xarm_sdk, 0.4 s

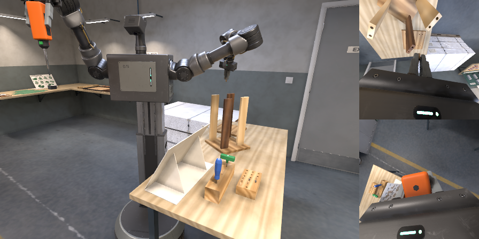R 613 -142 736, 42 12 -90, 27 -96 0, 42. L -220 527 500, -40 0 -92, -51 -83 22, 6. Base. Camera 1230 387 636, -95 -12 -30, -13 99 1
right.set_servo_cartesian([613.5, -141.7, 736.0, 179.9, -25.8, 15.7])
right.set_gripper_position(323)
left.set_servo_cartesian([-219.9, 527.1, 500.1, 166.5, 19.3, -36.1])
left.set_gripper_position(47)
base.move(0.0, 0.0, 0.0)

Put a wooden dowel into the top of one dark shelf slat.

right.set_servo_cartesian([613.2, -141.6, 736.9, 179.9, -25.9, 15.7])
right.set_gripper_position(246)
left.set_servo_cartesian([-135.4, 545.9, 441.0, 176.2, 5.1, -39.1])
left.set_gripper_position(0)
